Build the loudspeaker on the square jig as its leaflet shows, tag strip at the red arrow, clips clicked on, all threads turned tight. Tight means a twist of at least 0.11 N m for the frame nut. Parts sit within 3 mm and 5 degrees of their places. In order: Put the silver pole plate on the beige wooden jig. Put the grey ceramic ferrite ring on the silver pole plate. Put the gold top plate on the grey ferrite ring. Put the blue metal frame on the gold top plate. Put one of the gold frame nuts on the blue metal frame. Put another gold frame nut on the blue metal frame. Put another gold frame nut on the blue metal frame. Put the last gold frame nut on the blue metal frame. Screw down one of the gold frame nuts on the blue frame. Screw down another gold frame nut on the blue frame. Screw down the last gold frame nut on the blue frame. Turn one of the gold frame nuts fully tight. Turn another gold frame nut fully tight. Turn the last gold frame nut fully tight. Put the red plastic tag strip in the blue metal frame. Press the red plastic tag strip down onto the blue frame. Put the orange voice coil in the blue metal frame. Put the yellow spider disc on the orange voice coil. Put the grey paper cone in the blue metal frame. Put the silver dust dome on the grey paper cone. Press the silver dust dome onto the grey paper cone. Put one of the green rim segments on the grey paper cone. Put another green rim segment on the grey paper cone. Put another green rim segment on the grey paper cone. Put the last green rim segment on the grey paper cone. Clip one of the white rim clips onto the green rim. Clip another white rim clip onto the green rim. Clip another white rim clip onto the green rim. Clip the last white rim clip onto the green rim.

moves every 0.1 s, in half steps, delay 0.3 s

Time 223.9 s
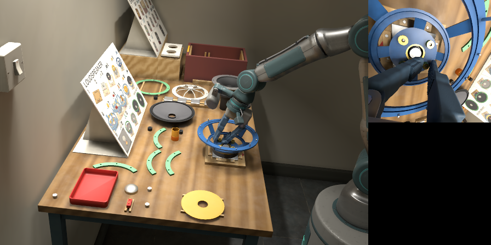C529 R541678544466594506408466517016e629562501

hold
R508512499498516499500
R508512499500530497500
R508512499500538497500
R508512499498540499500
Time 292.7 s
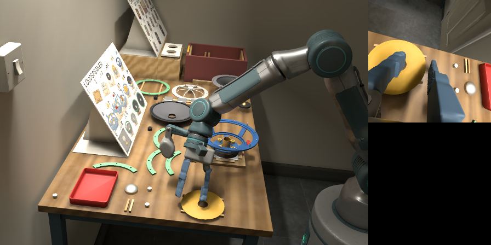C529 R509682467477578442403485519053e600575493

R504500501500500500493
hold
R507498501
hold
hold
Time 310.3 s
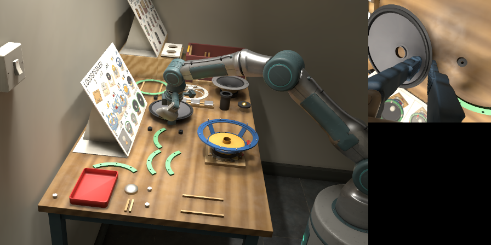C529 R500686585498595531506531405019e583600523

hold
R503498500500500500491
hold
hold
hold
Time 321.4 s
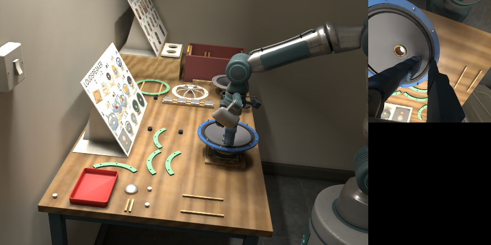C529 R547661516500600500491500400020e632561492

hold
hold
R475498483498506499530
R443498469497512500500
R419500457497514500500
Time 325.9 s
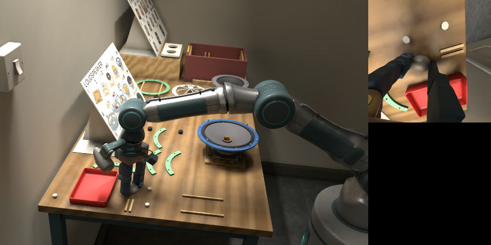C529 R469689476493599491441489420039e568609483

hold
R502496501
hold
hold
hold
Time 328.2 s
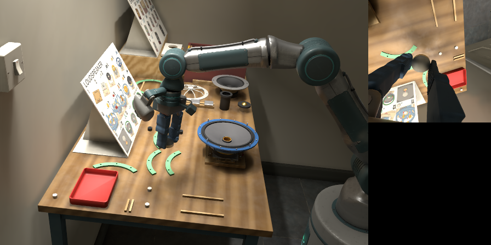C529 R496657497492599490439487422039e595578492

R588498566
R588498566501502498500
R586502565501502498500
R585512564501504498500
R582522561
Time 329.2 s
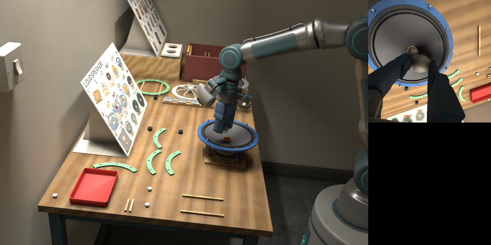C529 R541661531492599491435488425039e626563499

hold
hold
hold
hold
R498498499
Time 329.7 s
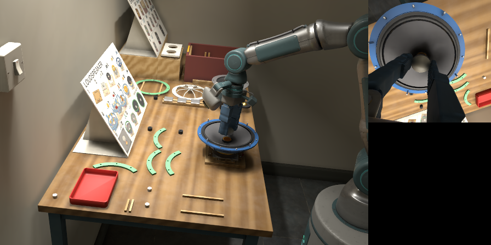C529 R545664534492599492435489425039e628563500

hold
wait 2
R504508498
R504520498
R504526498
R504522498
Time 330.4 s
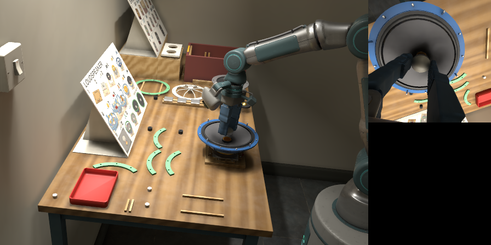C529 R544665534492599491435489425039e627563500

R504512498
hold
hold
hold
hold
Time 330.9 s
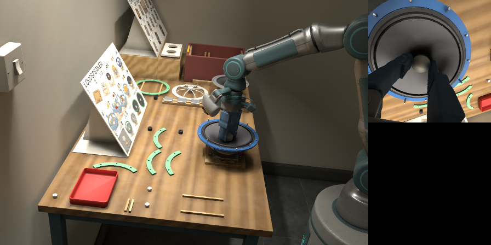C529 R545670534492599491435488425039e626563500

R501502498
R501506498
R503508500
R501498498
R501496498
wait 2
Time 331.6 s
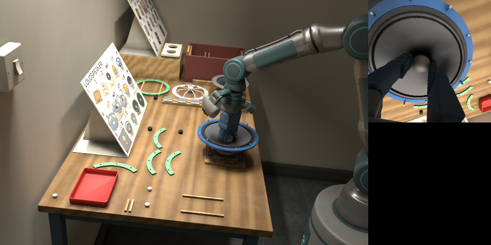C529 R545671534492599492435489425039e625563501

hold
hold
R503498500500500500510
R503498500500500500506
hold
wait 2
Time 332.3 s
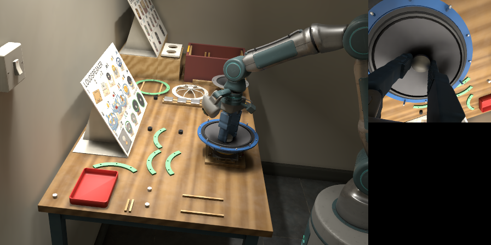C529 R545671533492599491435489425039e625563501

hold
R500498500
R500486500
R501474498
R501466498
R500466497
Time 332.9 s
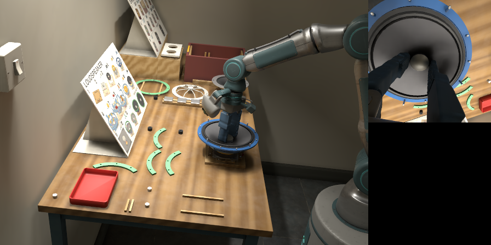C529 R545671533493599492435489425045e625563500

R500478497
hold
R501496498
hold
R502498501501500498482
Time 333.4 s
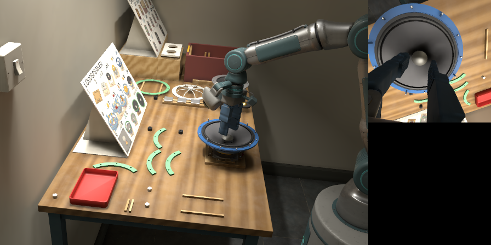C529 R545664533492599491435489425046e628562499

R513502513506500495500
R524506524511500489500
R526510522511500489500
R517516514509500492500
R509516505
R504512501
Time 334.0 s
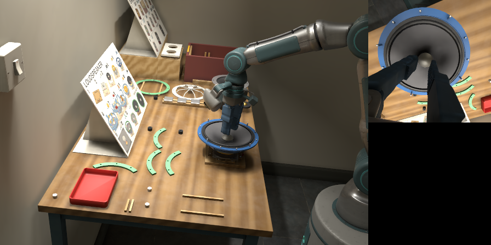C529 R548665537498600497434496425028e627563499

R503508500
R503510500
hold
hold
R501512498
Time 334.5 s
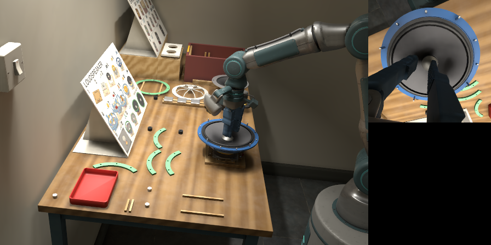C529 R549668538500600500434500425028e626563500

hold
R503512500
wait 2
R496488492
R488464486
R486442482
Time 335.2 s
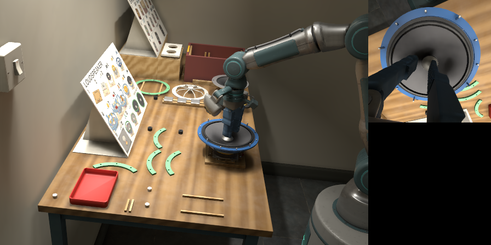C529 R549668538500600500434500425028e626563500

R491442483
R494464488
hold
hold
hold
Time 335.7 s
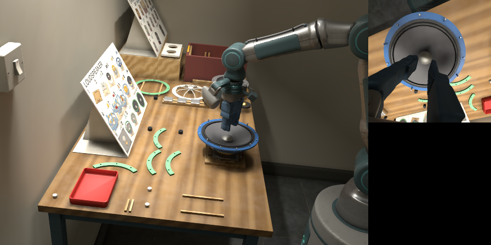C529 R546659535500600500434500425028e628562498

R487496475498510503491
R469496448495522506500
R459498432495530506500
R455498427494532508500
R453498423493532509500
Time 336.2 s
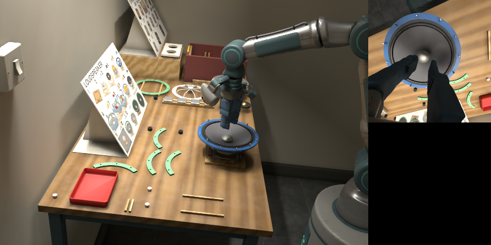C529 R545658532500600499432499427028e628562497

R453498423494534511500
R453498423494534511500
R454498426494534511500
R454498426496534512500
R454498426496534512500
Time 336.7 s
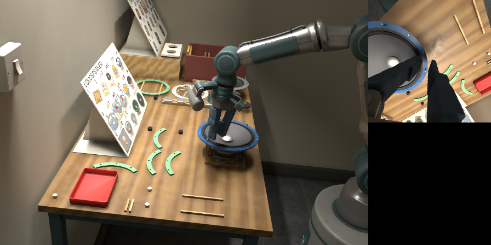C529 R532658513491599495414490450019e625563493

R454498426497534513500
R453500427497532513500
R454502426499532512500
R454508429499534512500
R454516429500534513500
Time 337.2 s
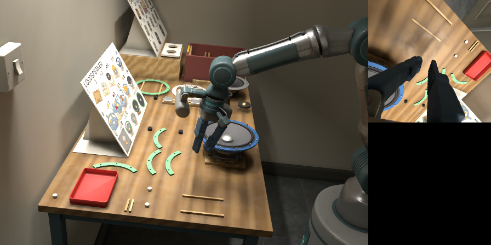C529 R519658492480598496404480481019e622563487

R454520429500534513500
R454526429500534513500
R456530430501532511500
R461528436501530511500
R468524447503526510500
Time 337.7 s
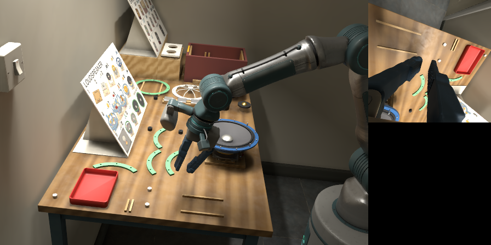C529 R506661472470595504405470511019e614567480

R482512471502514507500
R495502491
R502496501499500502500
hold
hold
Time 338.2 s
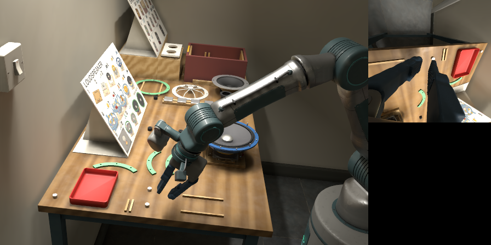C529 R496669457465592514413462533019e604573470

hold
R503496502
R505496504
hold
hold
hold
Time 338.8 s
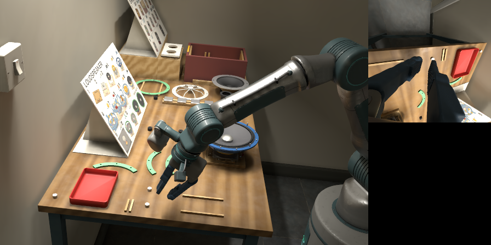C529 R496669457464592514414462533019e604573471

B501497500
B505490500
R503496502 B510479500
B515468500
B519458500
B523451500
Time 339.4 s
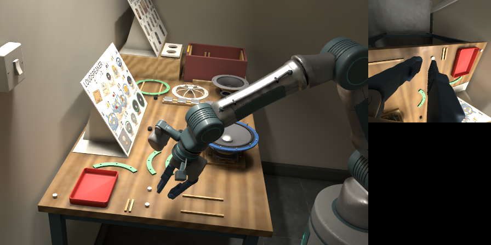C529 R496669459464592514414462533019e604573473

B526445501
B527442501
B527441500
B527443500
B525446500
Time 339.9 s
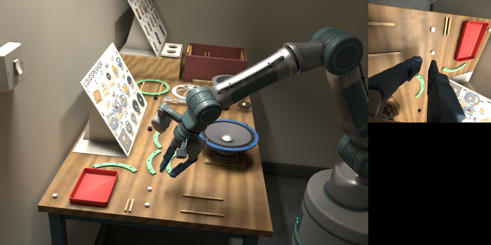C529 R496669485464592514414462533019e605573498

B522452500
B518461500
B514471500
B509481500
B504492500
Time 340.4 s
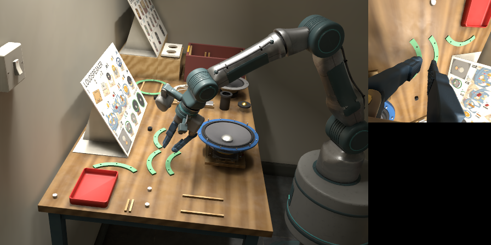C529 R497669517464592514414462533019e605573531

hold
hold
hold
hold
hold
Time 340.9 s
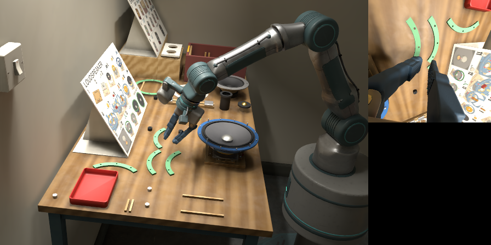C529 R497669527464592514414462533019e606573540

hold
R504524501
R504550501500502500500
R504564501500504500500
R506556499
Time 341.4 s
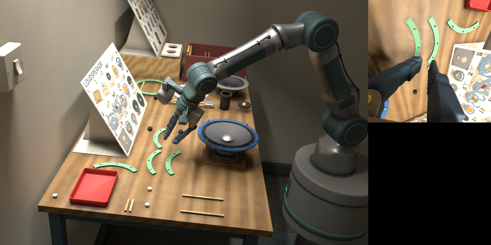C529 R497669527464592514414462533019e606573540

R506534499
hold
hold
hold
R502508501
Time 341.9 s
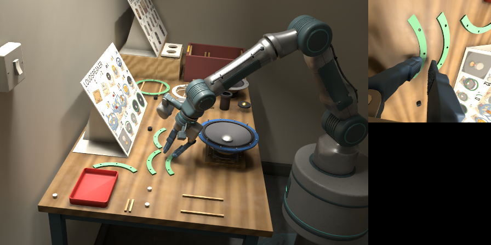C529 R498683526465592514414462534019e601576539

R502518501
R503520502
R504514501
R503510500
R503506500
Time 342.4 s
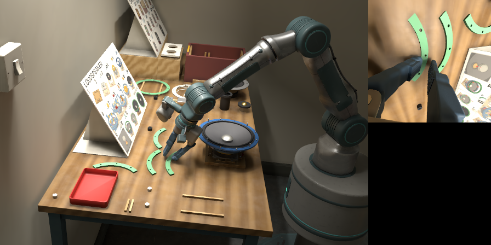C529 R498686526465592514414462534019e600577538

R503502500
R504502501497500500495
R504504501
R504506498
R501504483
